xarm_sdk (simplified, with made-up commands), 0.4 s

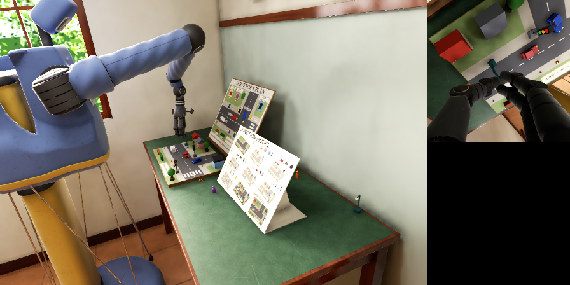R 591 239 119, -14 -11 -98, -60 -78 17, 0, tips 0 -10 176, 15 12 178, -15 6 176. Base. Camera 198 -1272 702, 34 85 -39, 91 -41 -10
arm.set_servo_cartesian([591.0, 238.7, 119.0, 170.2, 2.7, -37.9])
arm.set_gripper_position(0)
arm.move_thumb(0.0, -10.3, 176.3)
arm.move_index(15.2, 11.7, 178.4)
arm.move_middle(-15.2, 5.8, 176.0)
base.move(0.0, 0.0, 0.0)

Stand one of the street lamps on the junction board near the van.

arm.set_servo_cartesian([593.5, 238.4, 115.0, 172.0, 1.5, -39.3])
arm.move_thumb(0.0, -5.2, 174.1)
arm.move_index(15.2, 3.0, 174.7)
arm.move_middle(-15.2, 5.4, 175.9)
base.move(0.0, -0.1, 0.0)
